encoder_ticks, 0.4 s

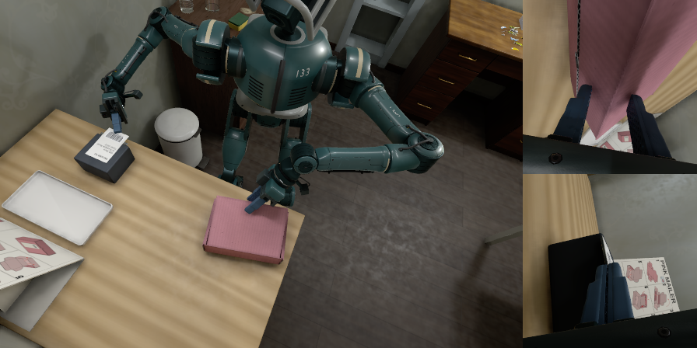R joints 106 139 -129 104 -2 57 -29, 259 -489 878, 90 44 1, -1 0 100, 0. L joints 97 33 -96 115 -106 51 -9, 454 -18 919, 34 -52 -79, 91 -3 41, 37. Torso joints 301. Base. Camera 770 -29 1632, -51 3 -86, -13 98 12
3253,3628,577,3233,2020,2691,1713,0,3147,2425,952,3356,847,2632,1941,37,301,0,0,2048

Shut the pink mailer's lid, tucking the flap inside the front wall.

3252,3627,578,3234,2020,2690,1715,0,3117,2392,985,3226,1102,2699,1801,59,300,0,0,2048
